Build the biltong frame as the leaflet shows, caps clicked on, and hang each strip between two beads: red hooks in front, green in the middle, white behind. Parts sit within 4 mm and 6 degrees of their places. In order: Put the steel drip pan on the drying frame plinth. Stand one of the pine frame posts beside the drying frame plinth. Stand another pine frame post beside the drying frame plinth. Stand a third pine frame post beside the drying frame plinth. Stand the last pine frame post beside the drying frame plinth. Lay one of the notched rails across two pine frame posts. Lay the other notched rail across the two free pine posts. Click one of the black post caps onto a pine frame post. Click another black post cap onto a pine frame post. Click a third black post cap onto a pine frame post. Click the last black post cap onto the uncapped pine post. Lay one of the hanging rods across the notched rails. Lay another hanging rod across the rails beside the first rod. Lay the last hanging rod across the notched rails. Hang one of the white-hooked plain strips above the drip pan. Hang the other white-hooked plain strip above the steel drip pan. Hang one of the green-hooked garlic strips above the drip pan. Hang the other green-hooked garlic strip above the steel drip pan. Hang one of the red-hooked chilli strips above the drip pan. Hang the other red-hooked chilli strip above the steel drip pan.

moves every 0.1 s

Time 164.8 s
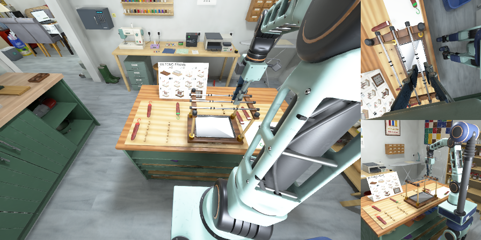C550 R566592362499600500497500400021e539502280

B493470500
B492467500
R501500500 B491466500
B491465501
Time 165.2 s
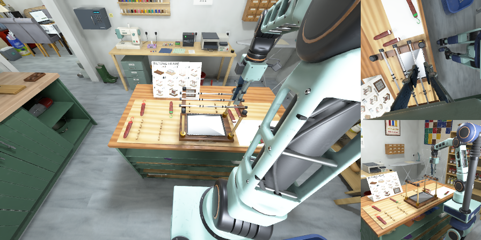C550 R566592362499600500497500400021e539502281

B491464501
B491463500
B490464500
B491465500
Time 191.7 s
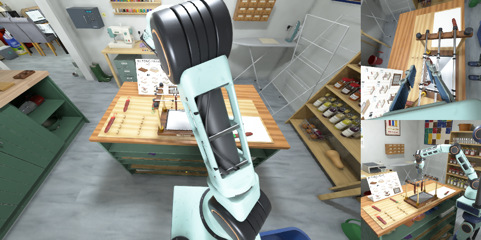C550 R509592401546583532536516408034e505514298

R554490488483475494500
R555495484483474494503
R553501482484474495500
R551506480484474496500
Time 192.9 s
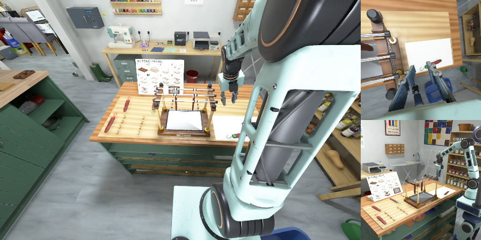C550 R567611376528595517595470512037e535504288

R521542481488471502500
R518545481488471503500
R515547482489471504500
R513550484490471505500
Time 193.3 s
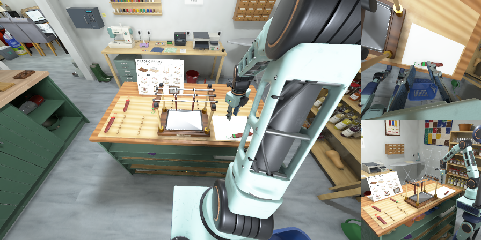C550 R576631368517598510580480556037e543508296

R510552485491471506500
R506552487493472507500
R504548489494475507500
R502540491496479506500
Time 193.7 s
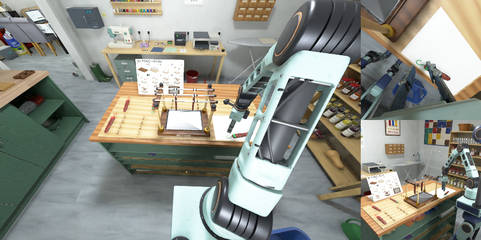C550 R579653362505600502551495586037e557517307

R501529495498485505500
R500517497499492503500
R500507499499496501500
hold
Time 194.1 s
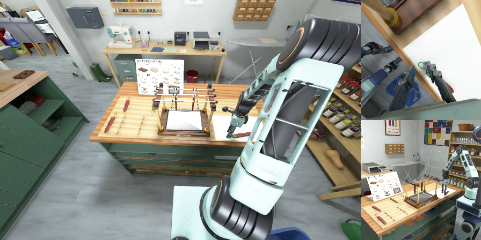C550 R579662361500600500537500593037e563522311

hold
hold
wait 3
R500503500
R500506500
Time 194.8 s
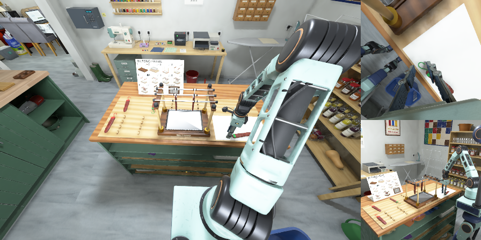C550 R579663361500600500537500593037e564522311

R500511500500501500500
R500514500
R500514500
R500512500
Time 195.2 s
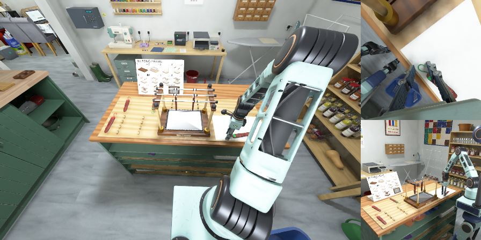C550 R579669361500600500538500593037e565526314

R500508500
R499505500
hold
R500500500
hold
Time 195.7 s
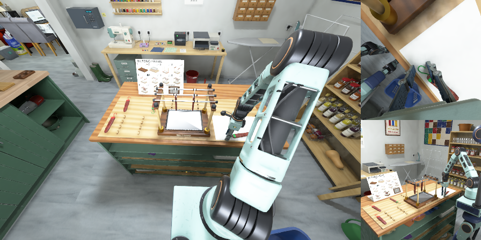C550 R579670361500600500538500592037e565527315

R500500500500500500486
hold
hold
hold
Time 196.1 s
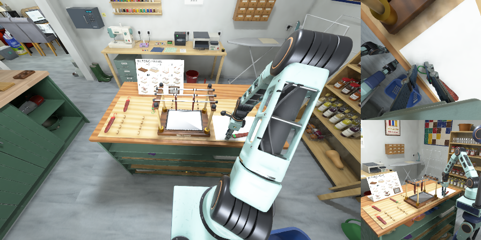C550 R579670361500600500538500592025e565527315

hold
hold
R501496500
R501490499
R503480498
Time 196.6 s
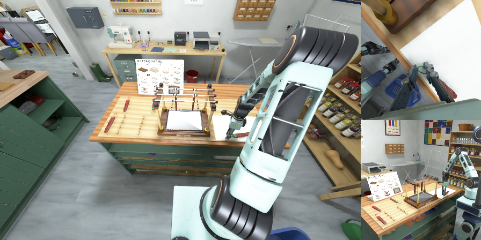C550 R579667361500600500538500592025e565526314

R505472497
R510465497
R514463495
R518463493
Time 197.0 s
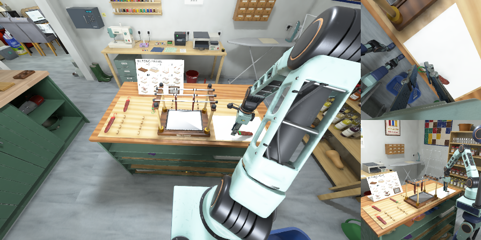C550 R584652359500600500538500593025e564518305

R521465491
R525467489
R528470488500500500496
R528471489
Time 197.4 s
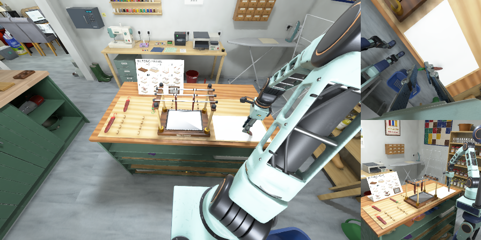C550 R596638354500600500538500593025e564512295

R525470490500501500490
R517469494501505499500
R508468497502510499500
R496467503503517498500
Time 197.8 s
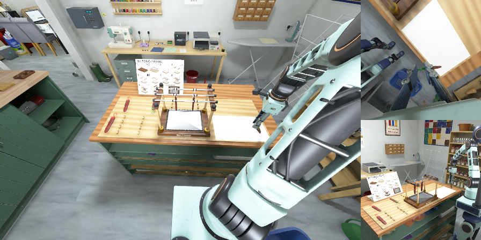C550 R602624352501600503548497588023e562508288

R485466508504523498500
R474464513505527498500
R469461516507529498500
R467459519508530499500
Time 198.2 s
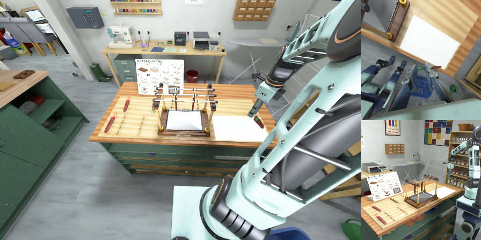C550 R590607358507599511579488560023e550503280

R466459521508531500500
R467459522507531500500
R468460522508530501500
R470462521509530501500
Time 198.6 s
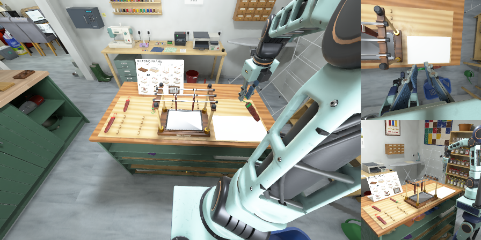C550 R576589367513598518597484516023e542500273

R471464521509530502500
R471466521509530502500
R472468521510530502500
R471470522510530503500
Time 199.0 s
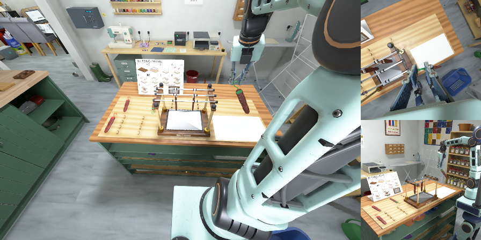C550 R563574376520595524594489469023e538500272

R471473522511530504500
R471476523511529504500
R470478522511529504500
R470481522511529504500
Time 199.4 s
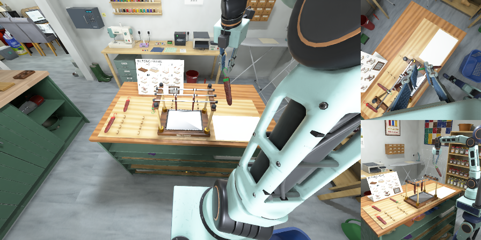C550 R549563386525592529571502430023e537501277

R470484522512529504500
R471487521513529504500
R471490519513529505500
R474494517513528506500
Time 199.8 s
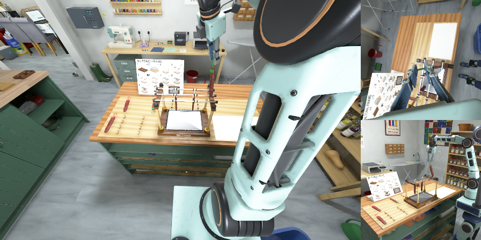C550 R536558394532589533533522408023e533503285

R477497515513527506500
R483499512512524505500
R488501508510520504500
R492501505507514503500
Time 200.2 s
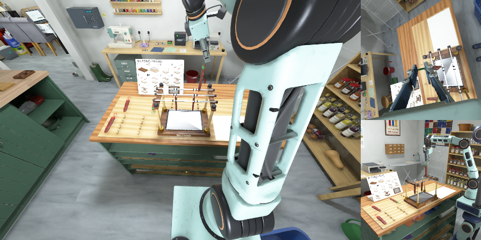C550 R529558399537586535499538407023e529505291

R496501502505509502500
hold
R500500500
hold
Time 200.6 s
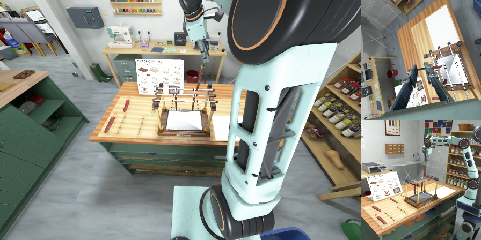C550 R529558399538585536494541409023e528506291

hold
hold
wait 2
R500501500500501499500
R499502500500503497500
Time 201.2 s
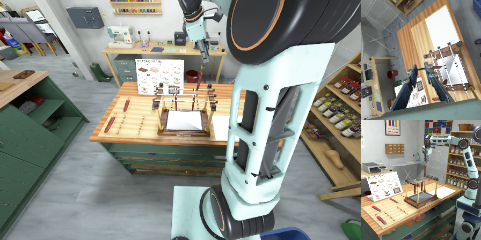C550 R529558399540585535493541409023e528506291

R498505500500504495500
R498509501500504493500
R497516500501503493500
R498523499501503495500
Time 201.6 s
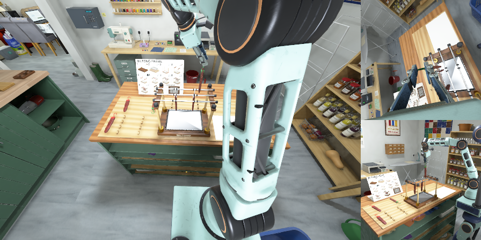C550 R528564399550580533492542410023e525507294

R499529498500502497500
R500533498
R500535497e503501503
R500535497
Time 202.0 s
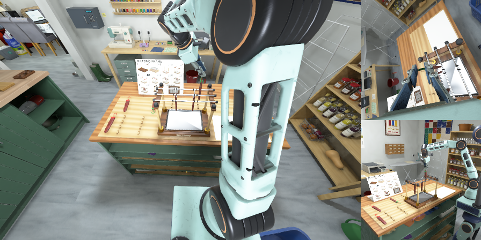C550 R528579398552579532492542410023e524508295

R500534497
R499534497
R499530497
R500525498
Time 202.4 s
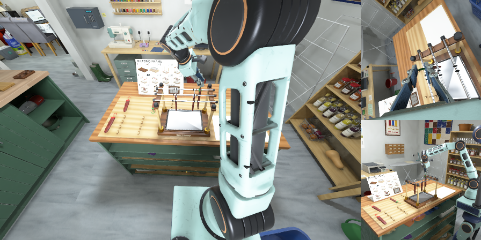C550 R528593397552579532492542410023e523509298

R500518498
R500511499
hold
R500501500
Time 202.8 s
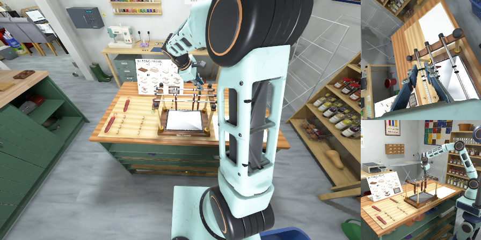C550 R528597397551579532492542410023e523510299

hold
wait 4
R497501499
R494502499
R491504498
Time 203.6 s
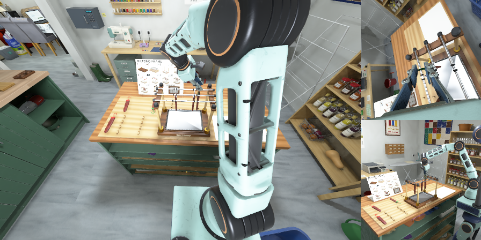C550 R526598397551579532492542410023e522510299

R489505498
R489505497
R489504496
R491503495
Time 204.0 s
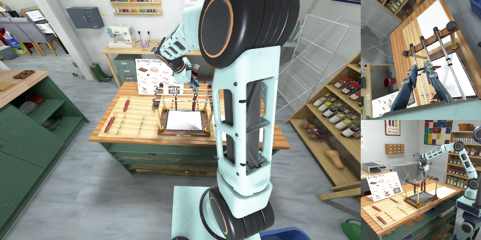C550 R521600395551579532492542410023e521511300

R494503494
R497504492
R499504491
R500505492501500500500
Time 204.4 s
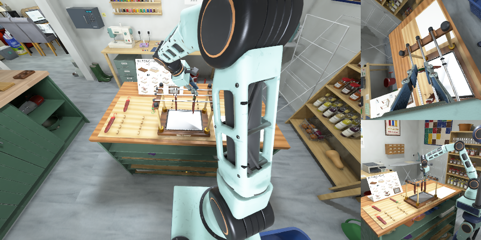C550 R520602392551579533492542410023e520510298

R500507493
R500508494501500500500
R500508496501500500500
R500509497502500500500
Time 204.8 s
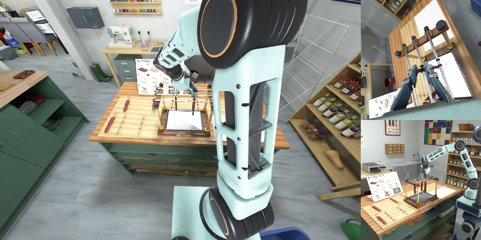C550 R520605390551579534492544411023e520509297

R500509499502500500500
R500508499502500500500
R499505500502500500500
R500502500
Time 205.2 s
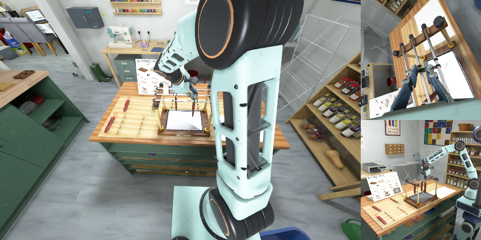C550 R520608389552577537492547412023e519509297

R500501500
hold
hold
R500501500500500500515
R500501500500500500508
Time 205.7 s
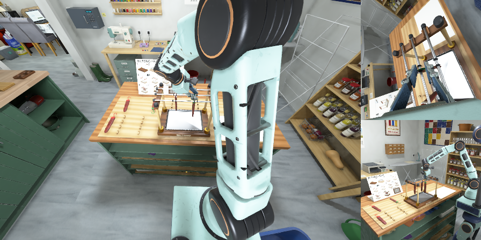C550 R520608389552577537492547412030e519509297

R500500500
hold
R499497499
R498494499
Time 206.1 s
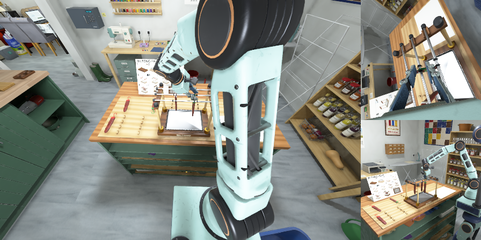C550 R520608389551577537492547412031e519509296

R497488498
R497480497
R497474497
R497471498
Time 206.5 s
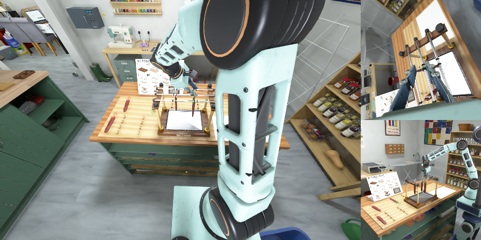C550 R518598388551577537492547412031e520507293

R498475499
R499482500
R500490500
hold
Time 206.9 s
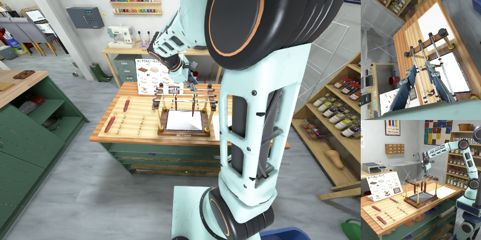C550 R518591388551577537492547412031e521506290

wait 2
B500501500
R500499500 B500503500
B501505500
B501507500
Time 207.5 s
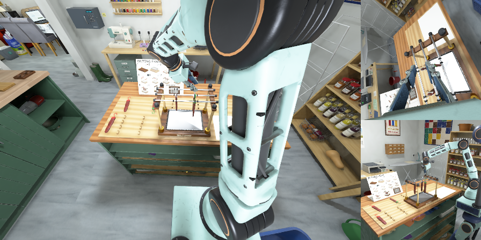C550 R518591388551577537492547412031e521506290

B502510500
B502513500
B502515500
B502517500
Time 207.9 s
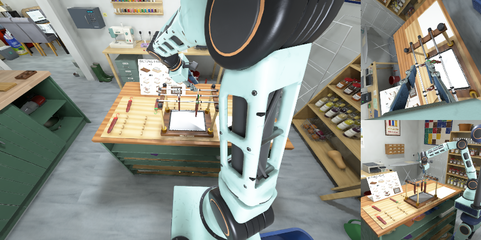C550 R518591388551577537492547412031e521506290

B503519500
B504522500
B504524499
B504526499
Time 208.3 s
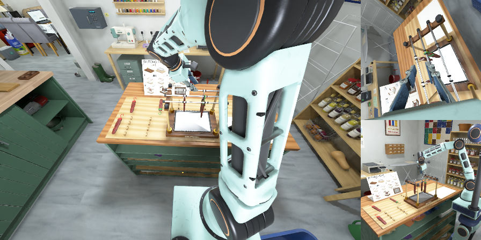C550 R518591388551577537492547412031e521506290

R500500500 B504527500
B504529500
B504531500
B505533500
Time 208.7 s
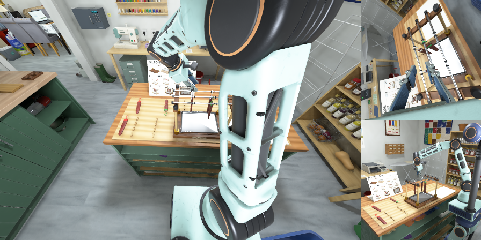C550 R518591388551577537492547412031e521506290

B505534500
B506535499
B506536499
B506538500
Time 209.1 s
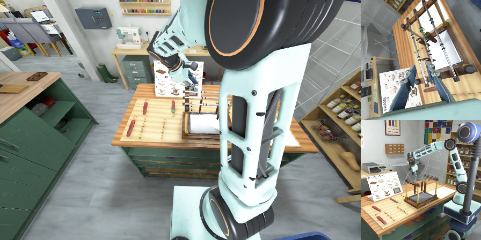C550 R518591388551577537492547412031e521506290

B505538500
B505539500
B506539500
B506539499
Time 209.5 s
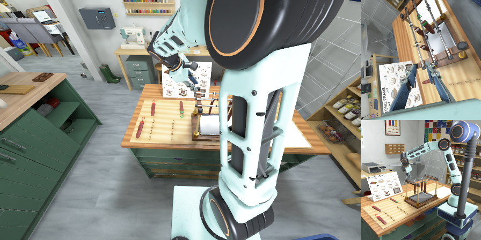C550 R518591388551577537492547412031e521506290

B506539499
B506540500
B506540500
B506539500
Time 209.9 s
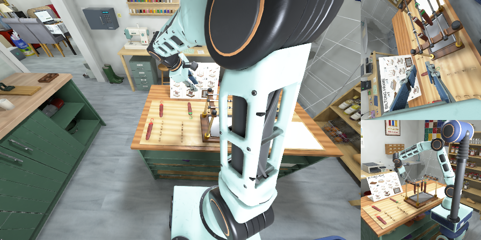C550 R518591388552577537492547412031e521506290

B506538499
B506537499
B505537500
B505535500
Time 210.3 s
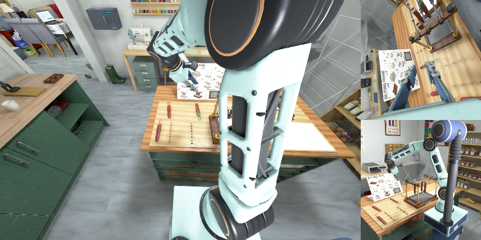C550 R518591388552577537492547412031e521506290

B505535500
B505533500
B505532500
B505530499
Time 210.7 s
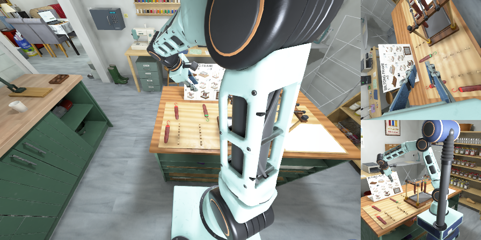C550 R518591388552577537492547412031e521506290

B504529499
B504527500
B504525500
B504523500
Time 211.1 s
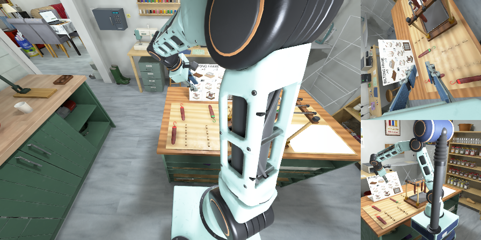C550 R518591388552577537492547412031e521506290

B503521500
B502518500
B502516500
B502514500
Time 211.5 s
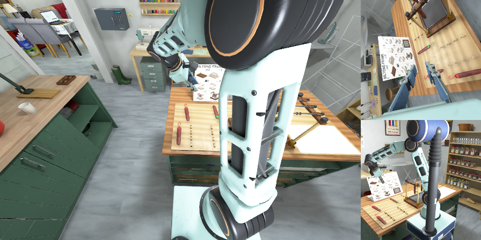C550 R518591388552577537492547412031e521506290

B502511500
B502509500
B501506500
B500504500
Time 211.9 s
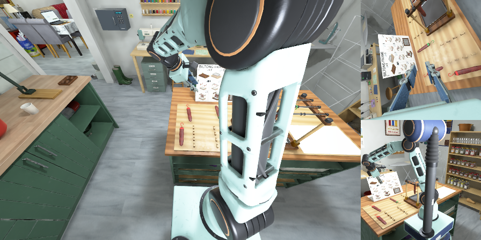C550 R518591388552577537492547412031e521506290

hold
hold
hold
R504505500498498500500
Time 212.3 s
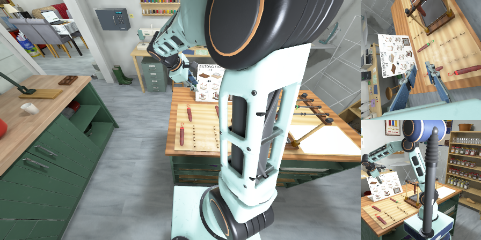C550 R518591388552577537492547412031e521506290

R510512500495495500503
R518521501490491500500
R526530501486488500504
R533539501482484501500
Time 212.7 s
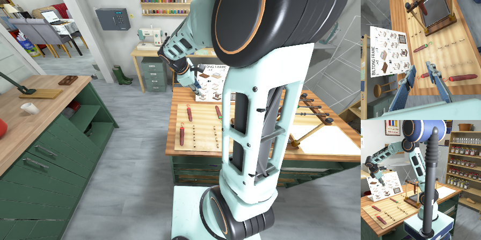C550 R525600388548582532504534406035e524507293

R537545501480480502500
R539547501480478503500
R538546502481477504500
R537546502482476506503
